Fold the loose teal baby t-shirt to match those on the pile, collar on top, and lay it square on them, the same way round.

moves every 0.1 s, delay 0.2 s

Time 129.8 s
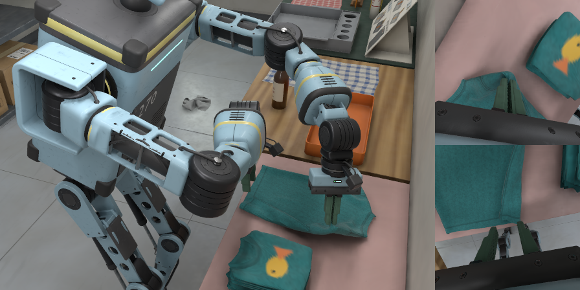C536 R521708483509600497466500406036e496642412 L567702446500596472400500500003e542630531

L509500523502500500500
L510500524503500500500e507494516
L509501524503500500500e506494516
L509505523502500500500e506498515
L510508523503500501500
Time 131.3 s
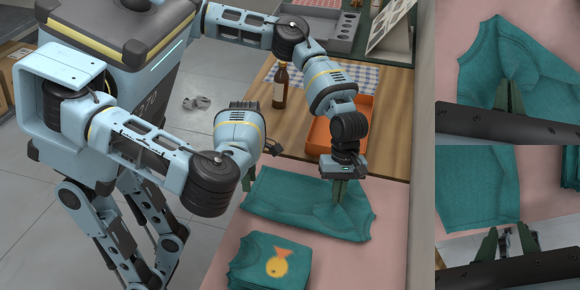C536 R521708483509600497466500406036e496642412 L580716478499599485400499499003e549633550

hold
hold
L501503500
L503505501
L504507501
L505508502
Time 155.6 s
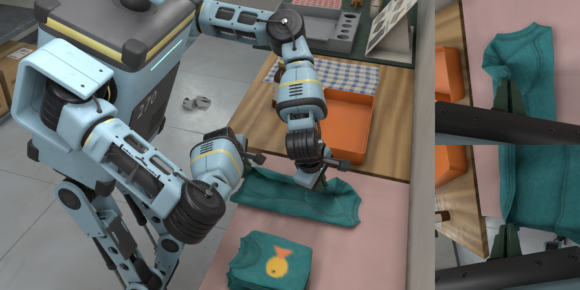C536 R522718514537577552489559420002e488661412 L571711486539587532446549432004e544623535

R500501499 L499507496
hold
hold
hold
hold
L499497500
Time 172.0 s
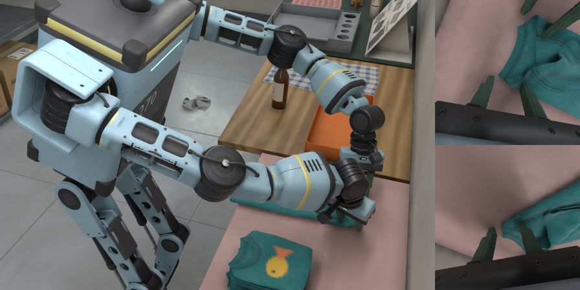C536 R587724464524594526425500566041e500656435 L596723493496596473401499513048e549644560

hold
hold
R500503500500500501478 L500502500500500499474
R500502500
hold
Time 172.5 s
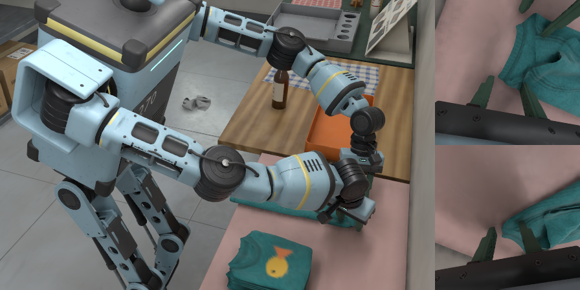C536 R587724464524594526425500566041e500656435 L596724493495596472401499515048e548645559

hold
R501502499499500500497
hold
hold
hold
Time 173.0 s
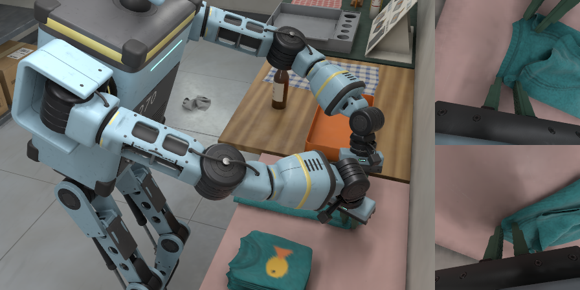C536 R587724464523594526425500566017e500656436 L596724493495596472401500515022e548645560

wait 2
R500502499500501500492 L501502501501500500490
R500502499500501500492 L501502501501500500490
R500502499500500500492 L501502500500500500491
L501501500500500499494
R500502499500500500495 L501501500500500499495
hold
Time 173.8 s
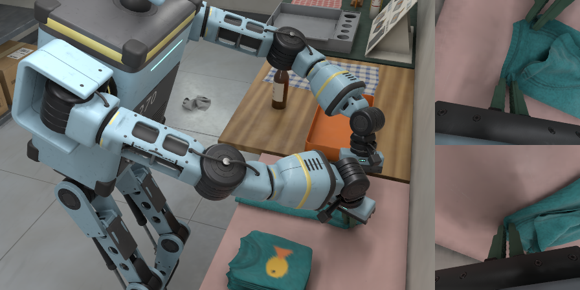C536 R587724464523594526425500567007e500656435 L596724493495596473401499516009e548645559

hold
hold
hold
L501501501500500500490
hold
L500501500
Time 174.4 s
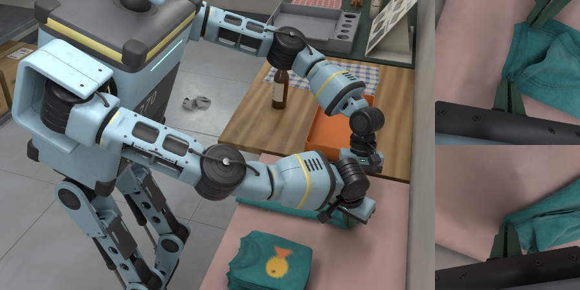C536 R587724464523594526425500566003e500656435 L596724493496596473401500516003e548645559

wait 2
R498498500499500499500 L498498501
R496494501 L496494502500500499500
R493489503499500498500 L493488502499500498500e504486516
R491484504499499497500 L491484503499500497500
R489483504499498497500 L490482504499501497500
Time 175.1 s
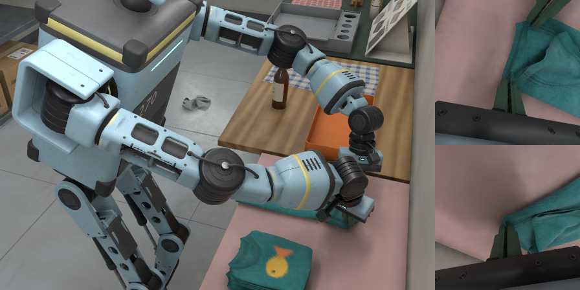C536 R586723464524594525425501566003e499657432 L595723493496596473401501515003e549643562

R489484503499498497500 L489484504498502497500
R492487502499498497500 L491487503499501497500
R495490502499499498500 L494490502499500498500
hold
R499499500 L500499500500501500500
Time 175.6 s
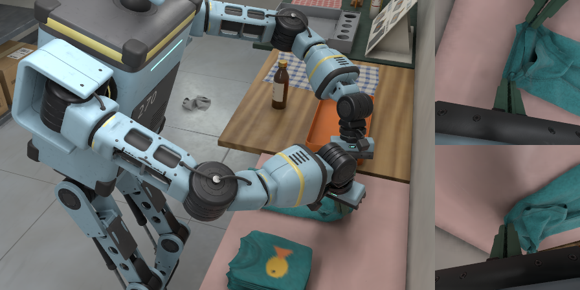C536 R581714466529593524424508564003e495656421 L590714495502595470402508517003e551635572

hold
L500500500
R500499500500499499500 L499499501
R497495502499498497500 L496495502499501497500
R493490503498496495500 L493489503498502495500
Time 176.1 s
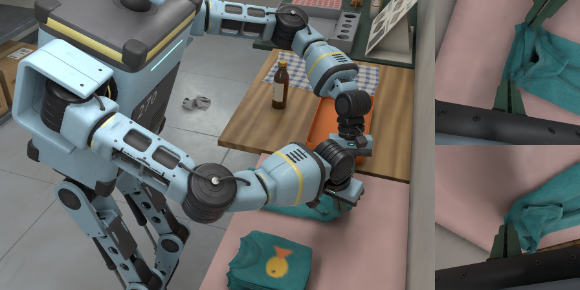C536 R580713466530593523424508564003e495656420 L590713495503595470402508517003e551634573

R489484504496494493500 L490484504498503492500
R488481505495493491500 L487482506497503490500e499481521
R488482505494492489500 L487482506497504488500
R488485505494492488500 L488484506497504488500
R491489505495494490500 L491489504497503490500
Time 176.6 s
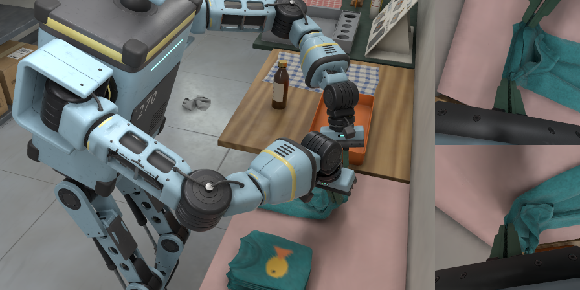C536 R576706468538590521420520557003e492655413 L586706497513593466404520520003e551628582

R495493503496496493500 L495493502497503493500
R498497501 L498497501499502496500
R500499501499499499500
R500500500
hold
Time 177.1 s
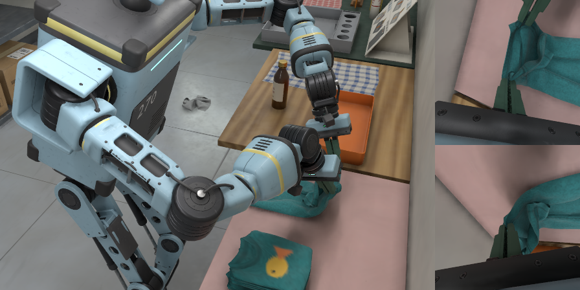C536 R572701470550585518420537546003e489654408 L582701499526588461410537524003e549624589

hold
hold
B496500500
B484500500
B468500500
B455500499
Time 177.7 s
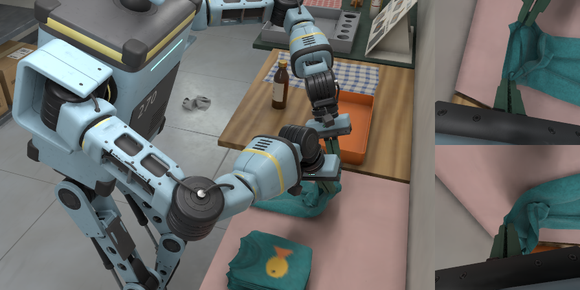C536 R572701470550585518419537546003e488654408 L581701499526589461410537524003e549624589

L495497502 B450500499
B453500500
B463500500
B479500500
hold
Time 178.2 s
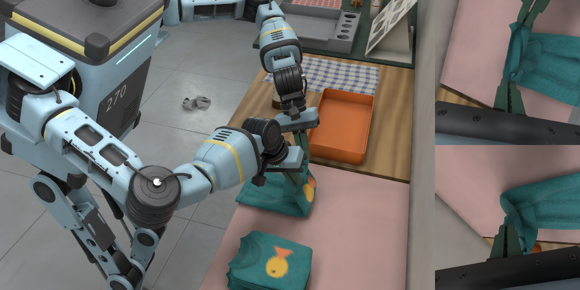C536 R549700478550585518420538546003e467654415 L559700507526588461411537524003e528624597

hold
hold
hold
hold
hold
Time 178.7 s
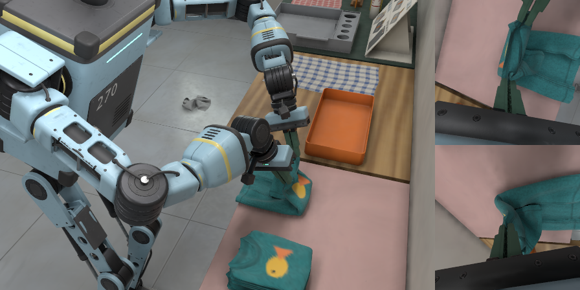C536 R546701480550585518419537546003e462654417 L556701508526589461410537525003e523624599

hold
hold
hold
hold
B496500500
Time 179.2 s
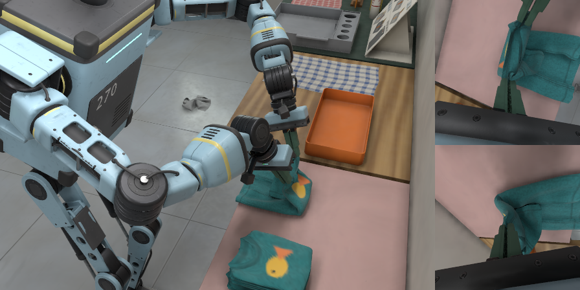C536 R545701480550585518419537546003e462654417 L555701508526589461410537525003e523624599

B485500500
B470500500
B459500500
B459500499
B469500499
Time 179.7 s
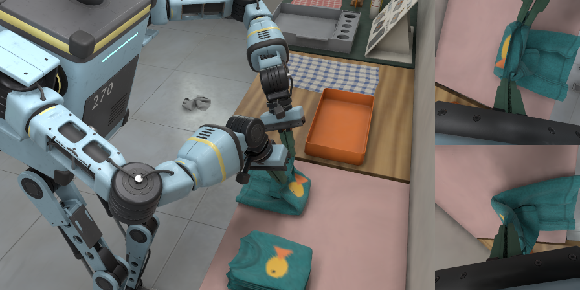C536 R540701482549585518419537546003e456654419 L550702510525589462410536525003e517624601

B485500500
hold
hold
hold
hold
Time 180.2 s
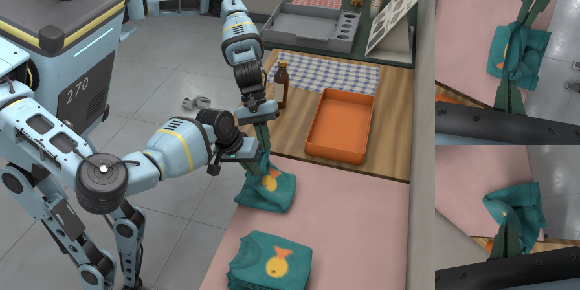C536 R526700487550585518420538546003e443654424 L536701515526588461410537525003e504624606

hold
hold
hold
R499504500498498498500 L499504500500501497500
R497508501496496495500 L497508501499502494500
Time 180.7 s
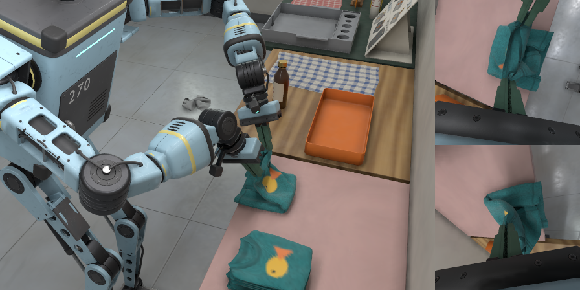C536 R527701487550585518420538546003e444654424 L537701515526588461410537525003e505624606

R495514501494494492500 L494514502498502490500
R494518501493493490500 L493517502497503488500
R493521502492493490500 L492519502497503488500
R493519502493495491500 L492518502497503489500
R494515502495496493500 L493516502498502491500
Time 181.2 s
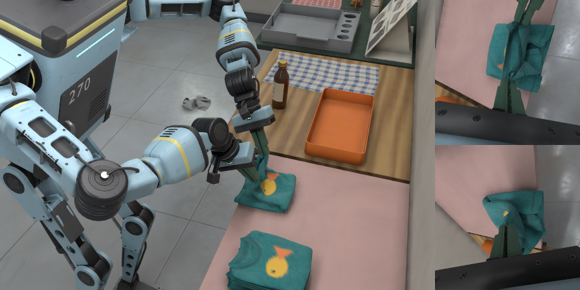C536 R525706487557580516421550536003e441658423 L535707516536583458417549527003e504629608

R495511502496497495500 L495512502499501494500
R498506501 L498505501499501497500
R499503500499500499500
L500500500500500499500
hold
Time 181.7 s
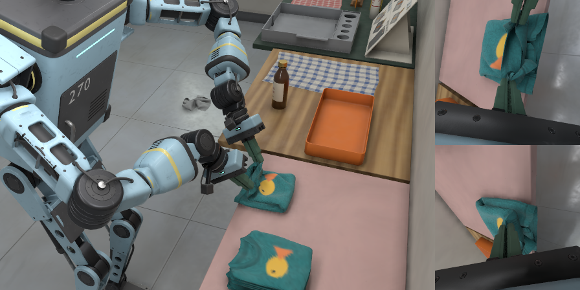C536 R522713488565575513425561525003e438663422 L532714517546576454426561527003e502638611

hold
hold
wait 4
R499502500500500498519 L499503500500500499519
R498504501499500497500 L498504500499500497500e499504500
L498503500
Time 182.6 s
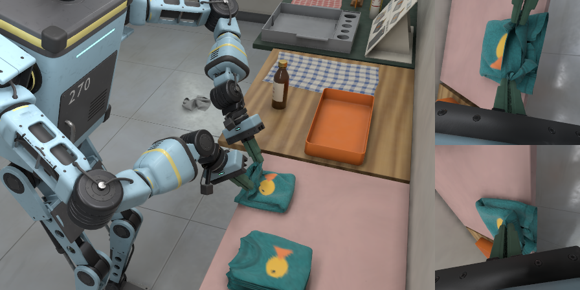C536 R522714488566574512426562525003e438663423 L532714517547576454426562527004e502639611

hold
R500501500500500499500
L501500500
hold
hold
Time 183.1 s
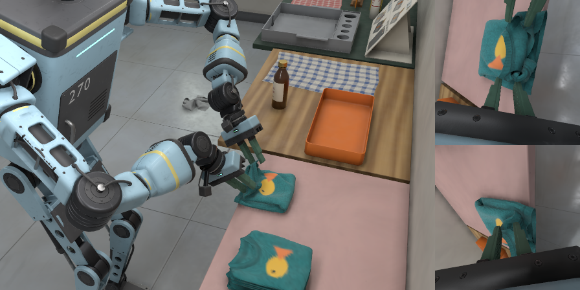C536 R522715488568572512427564525022e437664423 L531715517548574454428564527022e501640611

R497500501 L497500501
R494501502 L494501503
R490500503 L490500504
R487499505 L486499505
R486497505 L485498505
R486496505 L486497505
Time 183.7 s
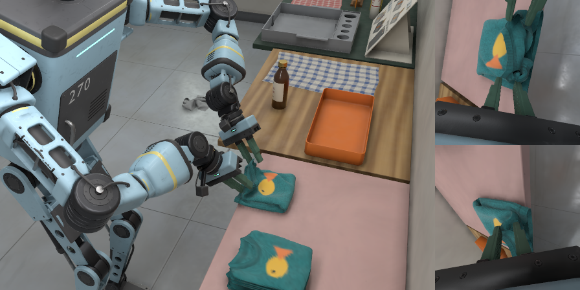C536 R519715489568572512427564525022e436665422 L529715518548574453428564527022e501640612

R487495505 L487495505
R487495505 L487494505
R487494504 L488493504
R488493504 L488493504
R491493503 L491493503
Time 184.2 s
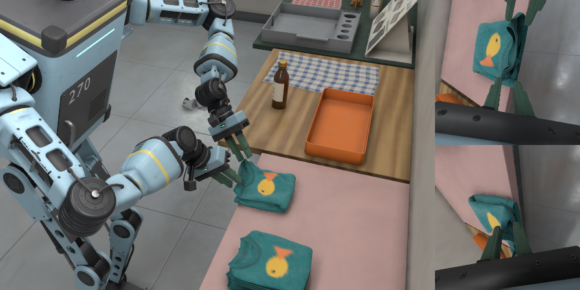C536 R512713492568572512428564525022e434666421 L521713521549574454428564527022e499641616

R494495503 L494495502
R497497501 L497497501
hold
hold
hold
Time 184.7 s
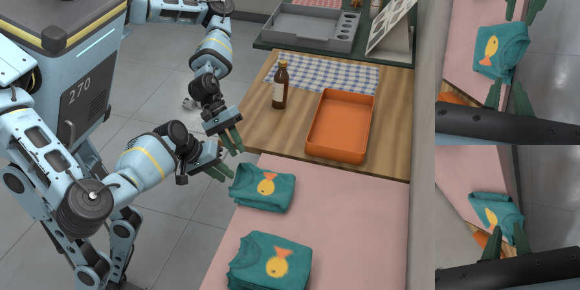C536 R507710493568572512428564525022e433666420 L517710522549574454428564527022e499640618

hold
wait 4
R494497494501499500540 L494501501500499497540e500503498
R487495487503498501540 L488503503500498493540e499510497
R481493479506497501540e478490470 L483506503500496489540e498520494
R479492474507496500540e470487466 L482508502499495487540
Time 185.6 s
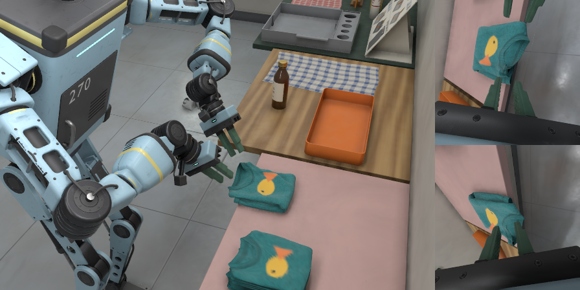C536 R505709492568572513427564525033e432666418 L515710522551572454430566526030e499641618

R480492474506496499540e468487469 L484509501498495485540
R483494476505497499531 L488511500498495485534
R485496478504497500500 L490516499498494486500
R487496480503498499500 L493517498498495486500
R491498485502498499500 L495516498499496488500
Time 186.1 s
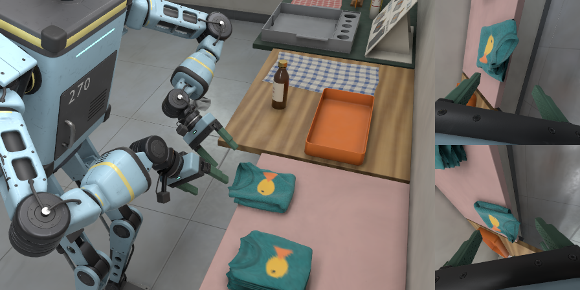C536 R495705478567570525426561527100e417660403 L507715523572556458447583519100e496654613

R494500490 L497512498499497491500
R498499495501499500500 L499507499
L499503500
L500500500500500500500
hold
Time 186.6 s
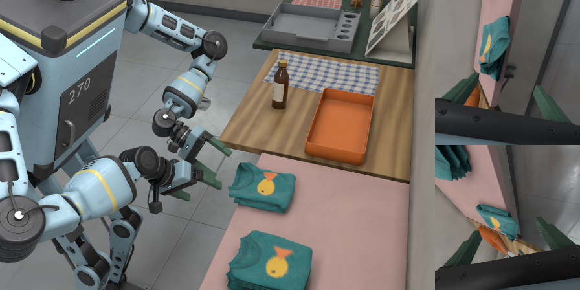C536 R491704473567568529426561527100e408656397 L505721522582542461460591514100e492666605

hold
R499501502
R497502505503500501500
R494503511506499503500
R492503516509498505500
R489503522512497506500
R486502526516497508500
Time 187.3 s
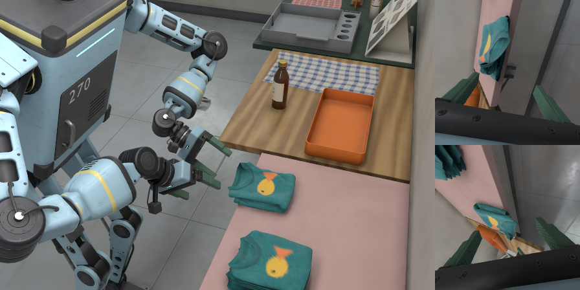C536 R490705475565568533424559529100e408657397 L505721522582542461460590514100e492666605

R483500530519497509500
R482496533521498510500e501504502
R481493536524498511500
R482488536527499512500
R483483535530501513500
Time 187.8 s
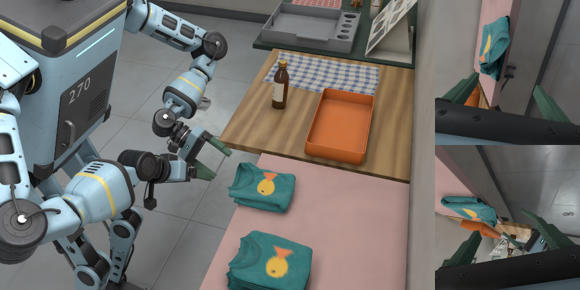C536 R482705490553563557415535540100e408660398 L505721522582542461460590514100e492666605

R486479532531503514500
R490475528532505515500
R496472522533507516500
R501472516533509517500
R508474508533512518500
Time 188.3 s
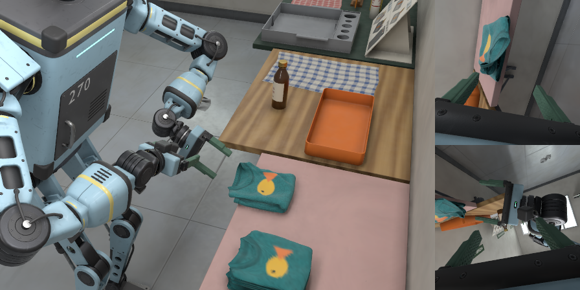C536 R474695508543535583414487550100e407665400 L505721522582542461460590514100e492666605

R513477501532515518500e496512506
R517483494531517519500e495513507
R521491487529519520500e496511507
R523499482527520521500e496510507
R522508478524521521500e496511506
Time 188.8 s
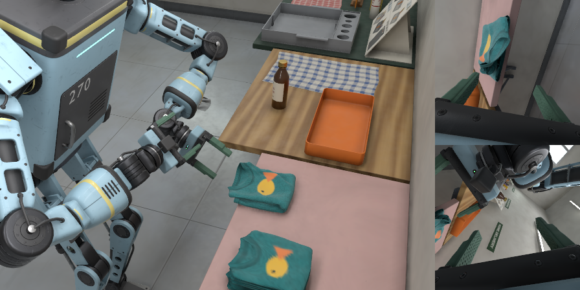C536 R479682511559499581441431542100e406670403 L505721522582542461460590514100e492667605

R519516474521521521500e496511506
R516524473519521521500e496510506 Le502499498
R512529473516521521500e496509507
R507533475513520521500e496508506
R502535477511519520500e497508506
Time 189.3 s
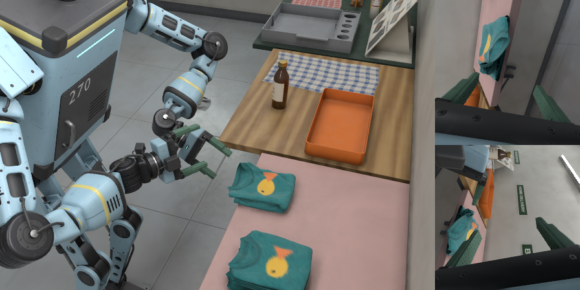C536 R490688499587498550488402518100e403675406 L505721522582542461460590514100e493666605

R498535479509517518500e497507505
R495534481507515517500e497506505
R493530484505513515500e498505504
R491526488504511513500e499504504
R491522491503509511500
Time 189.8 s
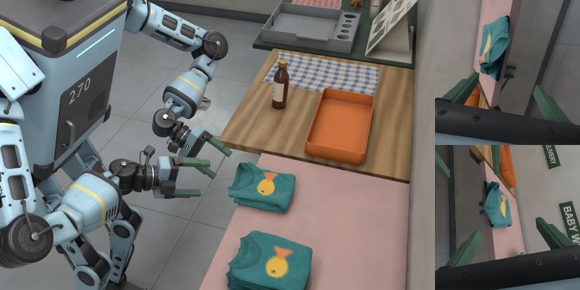C536 R491707486595525521526404495100e401679409 L505721522582542461460590514100e493666605

R493516493502507509500
R495511495501504506500
R497506497500502503500
hold
hold
